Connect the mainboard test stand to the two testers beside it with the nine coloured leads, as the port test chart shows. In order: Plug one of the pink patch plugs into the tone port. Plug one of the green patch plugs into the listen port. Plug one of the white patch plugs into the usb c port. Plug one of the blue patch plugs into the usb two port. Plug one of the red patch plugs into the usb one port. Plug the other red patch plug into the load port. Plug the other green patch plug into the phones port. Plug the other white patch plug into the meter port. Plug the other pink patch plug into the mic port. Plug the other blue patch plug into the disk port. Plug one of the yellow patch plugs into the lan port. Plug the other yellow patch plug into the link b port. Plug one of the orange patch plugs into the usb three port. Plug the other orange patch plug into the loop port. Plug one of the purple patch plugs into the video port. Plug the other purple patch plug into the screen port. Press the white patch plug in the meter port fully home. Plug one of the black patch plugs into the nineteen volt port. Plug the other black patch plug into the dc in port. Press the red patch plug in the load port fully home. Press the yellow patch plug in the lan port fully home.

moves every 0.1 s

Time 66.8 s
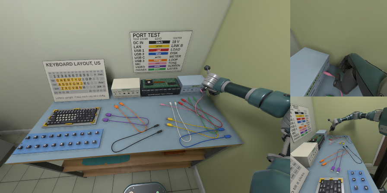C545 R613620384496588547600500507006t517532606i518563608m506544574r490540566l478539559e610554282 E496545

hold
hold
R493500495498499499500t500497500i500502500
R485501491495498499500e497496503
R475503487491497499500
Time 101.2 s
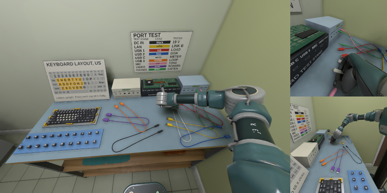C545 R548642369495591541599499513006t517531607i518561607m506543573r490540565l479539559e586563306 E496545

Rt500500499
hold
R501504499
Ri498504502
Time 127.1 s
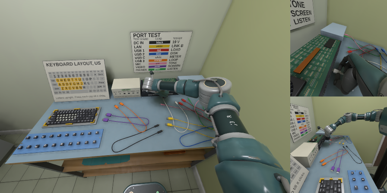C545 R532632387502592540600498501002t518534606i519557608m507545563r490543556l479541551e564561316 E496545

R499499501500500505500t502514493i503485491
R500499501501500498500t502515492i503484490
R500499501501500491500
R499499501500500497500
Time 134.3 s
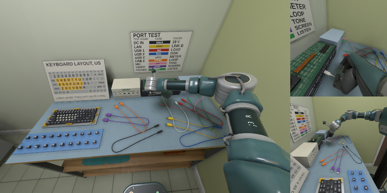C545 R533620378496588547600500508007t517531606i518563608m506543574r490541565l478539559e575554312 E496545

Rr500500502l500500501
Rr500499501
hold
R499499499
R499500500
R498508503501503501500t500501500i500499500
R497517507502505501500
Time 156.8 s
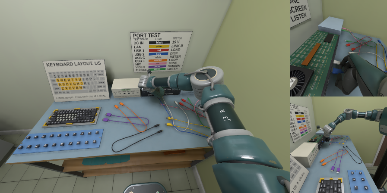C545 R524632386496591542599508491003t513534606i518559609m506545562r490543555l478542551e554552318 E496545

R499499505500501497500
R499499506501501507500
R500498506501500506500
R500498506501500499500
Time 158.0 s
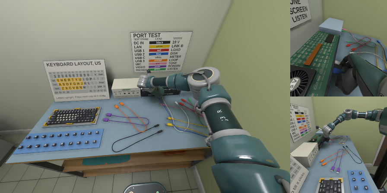C545 R524632387499591541599506490003t513535606i518559609m506545562r490543555l478542551e553553319 E496545

hold
R500499502501498500500
R500499500501497500500
R500499499501496500500
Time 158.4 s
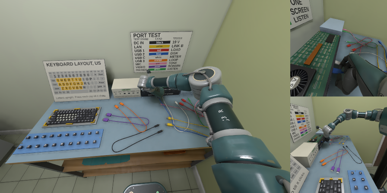C545 R524632387498591542600506492003t513535606i518559609m506545562r490543555l478542551e554553318 E496545

R500500499500496500500
hold
hold
hold
hold
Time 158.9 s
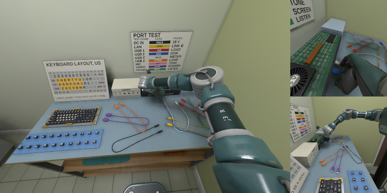C545 R524632386497591542600506496003t514534606i518559609m506545562r490543555l478542551e555552318 E496545

hold
hold
Rt503511494i502488493
R499499500t500501500i500499500
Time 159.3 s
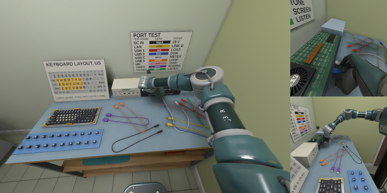C545 R524632386497591542600506496003t514534606i518559609m506545562r490543555l478542551e555552318 E496545

Rt500499500i500501500
R499499499t500498500i500502500
R499492498t501498499
R500484496500499500500t501497500i500502500
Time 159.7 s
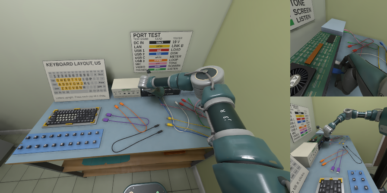C545 R524631386497591542600506496006t514532606i518562609m506545562r490543555l478542551e555551317 E496545

R506478487500496500500t502495500i500505499m500499504r500498504l500498503
R516479478500492500500t502498501m500499506r500499503l500499503e531478491
R533486474500484499500t502499500i499502499m500500506r500498507l500499503e549478483
R547494475500477498500i500500499m500500506r500499504l501498505e564483473
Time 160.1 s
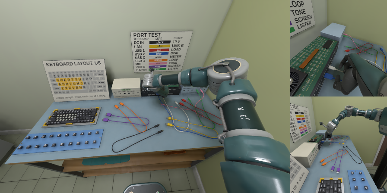C545 R531623380492591541600505508012t516529607i518566608m506544568r490541559l478541554e568543313 E496545

R554499475500473498500t501500500m500500505l501499503e576497462
R554499475500472498500m500499504r500500502l500500503e577508453
R554498475501472497500m500499503r500500502l500500502e575515443
R552498475501472497500r500500502e568517435
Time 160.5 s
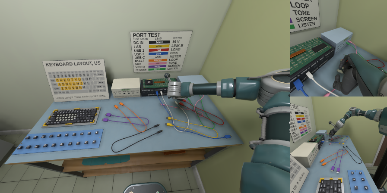C545 R552623370479591535589503546011t517529606i518566607m506543574r490541564l478540558e599544295 E496545

R549499476501474498500r500500502e556518433
R543500480501478499500l501500501e544518436
R530505486501485499500e527517455
R516510492501492499500r500500501
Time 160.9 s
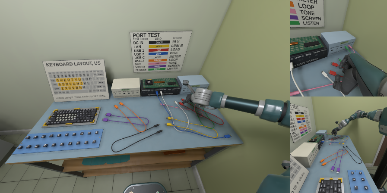C545 R568623362471591529572501569011t517529607i518566607m506543574r490541565l479540559e617551271 E496545

R505508497
R501503499500499500500
hold
R500499499
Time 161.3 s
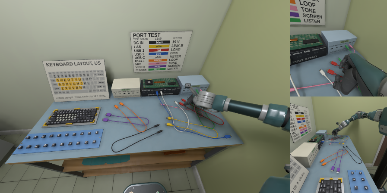C545 R571626361470591528568500573011t517529607i518566607m506543574r490541566l479540559e618552269 E496545

hold
hold
R498507503501501499500t500499500
R497515508502502498500
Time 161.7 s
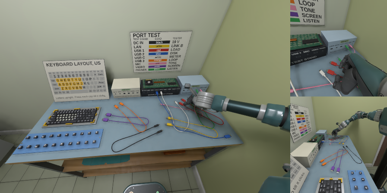C545 R571628362471591529569499572011t517528607i518566607m506543574r490541566l479540559e617552271 E496545

R496523512502502498500
R497526513502502498500
R497526510502502498500
R497524507
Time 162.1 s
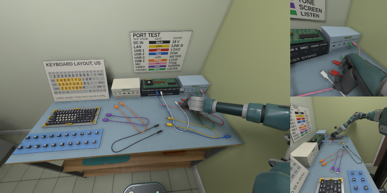C545 R570637367474591531571496571012t517528607i518566607m506543574r490541566l479540559e613556278 E496545

R498519503501501499500
R500513500
R500506499
hold
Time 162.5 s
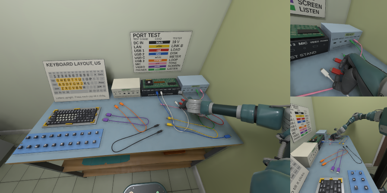C545 R570642368475591533571495570012t517528607i518566607m506543574r490541566l479540559e612558281 E496545

hold
hold
Rt500505500i500496501
R499501498
Ri500495500
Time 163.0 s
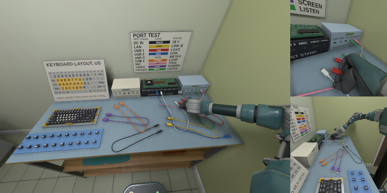C545 R570642368475591532571495570008t518529607i518562608m506543574r490541566l479540559e612558281 E496545

R500501499t500499499i501494499
Ri501494500
Ri501495500
Rt500504499i500497498
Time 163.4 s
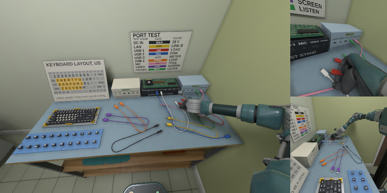C545 R570642368475591532571495570007t518528606i519557608m506543574r490541566l479540559e611558281 E496545

R499499498t501512496i502491494m500500497r500500498l500500498
R499494498t502518492i503486490r500500497
R500485499500500500500t501519490i503482488m500500497r500500497l500500497e503492496
R499471499499500501500t501519490m500500497r500500497
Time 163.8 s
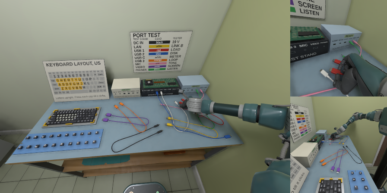C545 R570639368475591532571495570004t518532607i519558609m506543571r490541563l479540557e612557280 E496545

R496462498498501502500t501519489m500500497r500500497l501501498
R482462498498506503500i503481487m500500497r500500497l501501498
R466469497498512502500m500500497r500500497l500501498
R449482497499517501500e472491539
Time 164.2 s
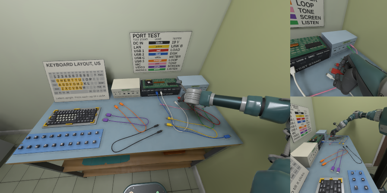C545 R561625367475591533579499561004t518532607i519558609m506543567r490541559l479541554e611552282 E496545

R440493497499521500500m500500497r500501497l500500498e456494553
R436498496499523500500
R435499496500523500500m500501498l500501498
R436499495500523500500
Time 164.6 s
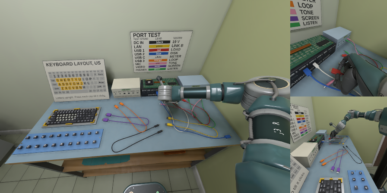C545 R537624366487591539594500534004t518532607i519558609m506544564r490541557l478541552e591551302 E496545

R438500496500522500500m500501498r499501499l500501499
R445504503500519500500
R456509511500515500500
R474512517500509500500
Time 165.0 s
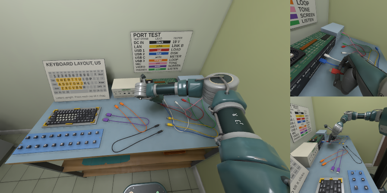C545 R519625368496591541599499511004t518532607i519558609m507545563r490542556l478542551e566556315 E496545

R490512518
R499508511
R500503503
hold
hold
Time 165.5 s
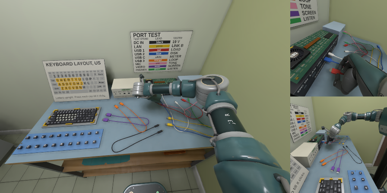C545 R516629373497591541600499508004t518532607i519558609m507545562r490542556l478542551e561559316 E496545

hold
hold
R499498503500503500500t502519488i504480486r500501499
R499498507499505500500
R499499512499506500500
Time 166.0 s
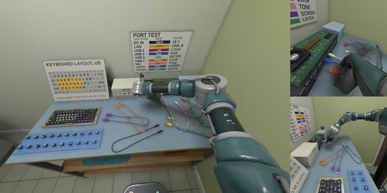C545 R516629374499591541600500505004t518532607i518558609m507545562r490543556l478542551e559559317 E496545

R499501514499505500500
R499502514500503500500
R498504512
R499502507
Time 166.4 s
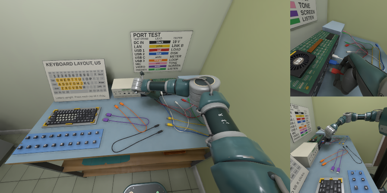C545 R516630380500592540600500500004t518532607i518558609m507545562r490543556l478542551e555561317 E496545

R499501502
hold
hold
hold
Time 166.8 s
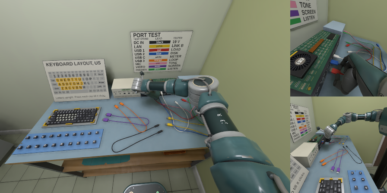C545 R516630381500592540600500500004t518532607i518558609m507545562r490543556l478542551e554561317 E496545

hold
hold
hold
hold
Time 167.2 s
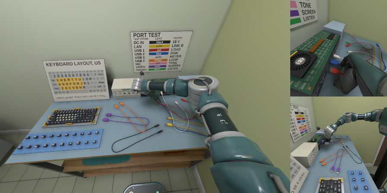C545 R516630381500592540600500500004t518532607i518558609m507545562r490543556l478542551e554561317 E496545

hold
hold
hold
Ri505479485
R499500500501498499500
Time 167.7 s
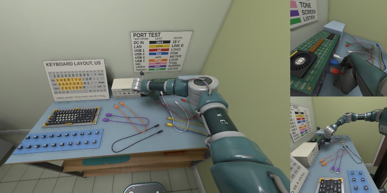C545 R516630381500592540600500500004t518532607i518558609m507545562r490543556l478542551e554561317 E496545

R499500501501497499500
R500500501501497499500
R500499502502498500500
R499500503
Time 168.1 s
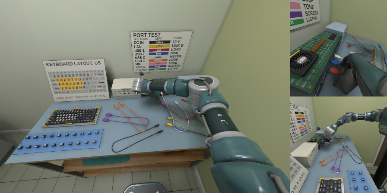C545 R516631382500591542600499504004t518532607i518558609m507545562r490543556l478542551e555561317 E496545

R499500504501499500500t502521487
R499500503
R499499503
hold
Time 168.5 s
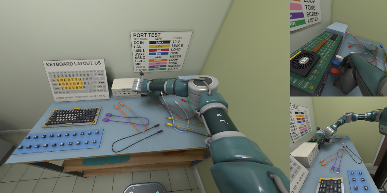C545 R516631384499591542600499505004t518532607i518558609m507545562r490543556l478542551e554561318 E496545

hold
hold
R499499502500502501500t502522486i505478484
R499499503500503501500i505477484
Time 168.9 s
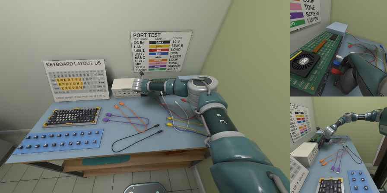C545 R516631384499591542600499503004t517532607i518558609m507545562r490543556l478542551e554561318 E496545

R499499504500504501500
R499499505500504502500
R499499505500503504500
R498499505501501505500
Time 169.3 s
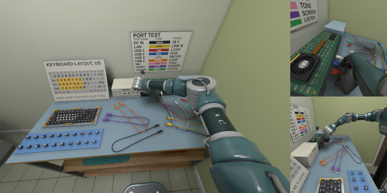C545 R516630385498591542600503498004t514533607i518558610m507545562r490543556l478542551e553562318 E496545

R498500505501500499500
R498500505500500493500
R498500505500501498500
R498499505501501506500t508521487i505476482
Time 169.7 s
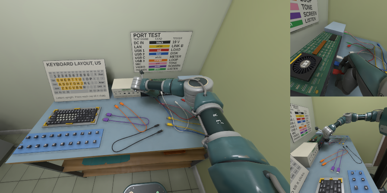C545 R516631386502591542600499498003t513534606i518559610m507545562r490543556l478542551e550562319 E496545

R499499505501500503500
R498500505500500494500
R498500506500501495500
R498499506500501502500
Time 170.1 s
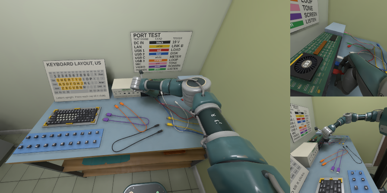C545 R516631387503591542600498497004t515533607i518559610m507545562r490543556l478542551e549562319 E496545

hold
hold
R499499502501500501500
hold
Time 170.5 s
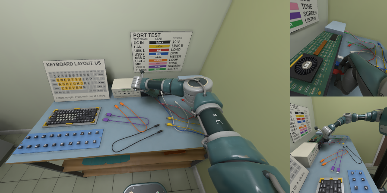C545 R516631387501591542600501497004t515533607i518559610m507545562r490543556l478542551e550562319 E496545

hold
R499499501500498500500
R500499500500496500500
R500500499500496500500
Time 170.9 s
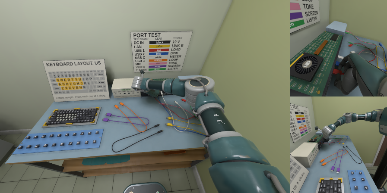C545 R516631387499591542600501500004t516533607i518559610m507545562r490543556l478542551e551562318 E496545

R500500499500496501500
hold
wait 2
R499499499t503512494i502487492
R499499500t500499500i500499500
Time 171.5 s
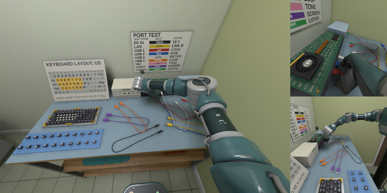C545 R516631386497591542600502503004t516533607i518559610m507545562r490543556l478542551e553561318 E496545

R499499500500500500500i500501500
R498498499t500498500i500502500
R499490497t500498500i500502500
R502481494500499500500t500497500i500503500
